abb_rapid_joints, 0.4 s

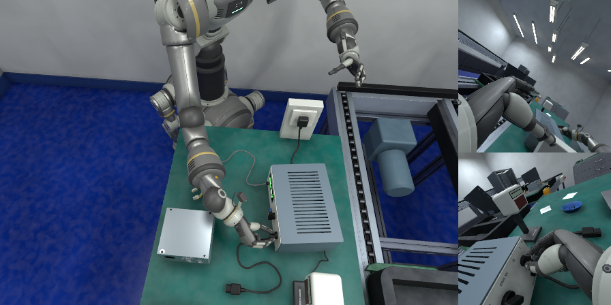R joints 52 17 16 61 -126 47 -156, 795 -347 81, 50 74 -45, 79 -61 -12, 5, tips 14 30 105, 20 50 106, 6 45 106, -8 34 55, -18 33 50. L joints 38 68 -39 111 20 24 113, 586 177 257, 8 -99 -7, -94 -5 -33, 81, tips 13 10 103, 18 -89 104, 3 -89 105, -11 -90 102, -24 -88 86. Torso joints 180. Camera 896 -601 938, -40 35 -85, 64 77 1
T_ROB_R: MoveAbsJ [51.6,17.2,16.3,61.0,-126.1,46.6,-156.4], vmax, fine, tool0;
T_ROB_R: g_MoveTo 5.0;
T_ROB_R: Set_thumb [13.6,29.6,104.8];
T_ROB_R: Set_index [20.3,49.5,106.1];
T_ROB_R: Set_middle [5.5,45.0,105.8];
T_ROB_R: Set_ring [-8.0,34.1,55.2];
T_ROB_R: Set_little [-17.8,32.9,50.2];
T_ROB_L: MoveAbsJ [38.0,67.7,-38.7,111.3,20.5,24.4,113.3], vmax, fine, tool0;
T_ROB_L: g_MoveTo 80.6;
T_ROB_L: Set_thumb [12.6,10.3,103.3];
T_ROB_L: Set_index [17.7,-89.0,104.3];
T_ROB_L: Set_middle [3.3,-89.5,105.3];
T_ROB_L: Set_ring [-10.6,-90.1,102.1];
T_ROB_L: Set_little [-23.6,-87.9,85.7];
Set_torso [180.2];

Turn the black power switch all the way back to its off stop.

T_ROB_R: MoveAbsJ [47.1,19.8,8.6,65.8,-124.5,33.7,-163.1], vmax, fine, tool0;
T_ROB_R: g_MoveTo 0.0;
T_ROB_R: Set_thumb [16.7,61.3,88.6];
T_ROB_R: Set_index [16.2,30.2,97.3];
T_ROB_R: Set_middle [4.4,32.5,97.3];
T_ROB_R: Set_ring [-8.0,34.1,52.0];
T_ROB_R: Set_little [-16.9,32.9,47.4];
T_ROB_L: MoveAbsJ [38.1,67.6,-38.7,111.3,20.4,24.4,113.3], vmax, fine, tool0;
